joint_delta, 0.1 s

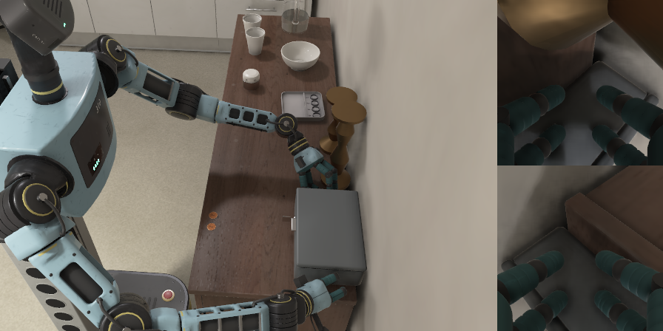R joints 39 28 -43 60 -88 37 -28, 658 -137 42, 56 64 -53, -68 0 -73, 24, tips 19 -20 131, 19 20 131, -19 20 131, -19 -19 131. L joints 34 23 -26 58 -97 47 -33, 659 167 42, 56 -64 -53, 68 0 73, 24, tips 18 20 131, 19 -20 131, -19 -20 131, -19 18 131. Torso joints 718. Camera 499 -719 1052, -5 69 -72, 100 7 0

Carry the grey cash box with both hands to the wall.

R510483495482497497501501t500500500i500500500m500499501r500490503 L512486493483495496501501t500500500i500500500m500502500r500510503
